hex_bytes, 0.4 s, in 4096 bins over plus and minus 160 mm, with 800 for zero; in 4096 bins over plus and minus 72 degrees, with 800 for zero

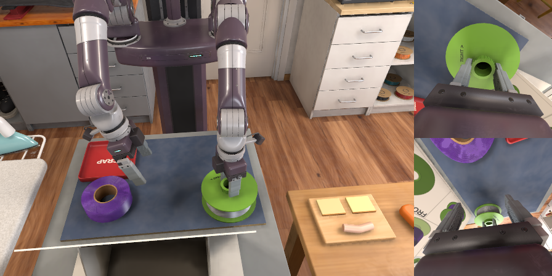R -183 599 553, 31 95 -1, 1 1 100, 94. L 51 676 548, 0 100 0, 34 0 -94, 49. Base. Camera 755, -1 67 74, 100 2 0

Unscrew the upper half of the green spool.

8008008008008008000008008017FC8008062A6953800800800
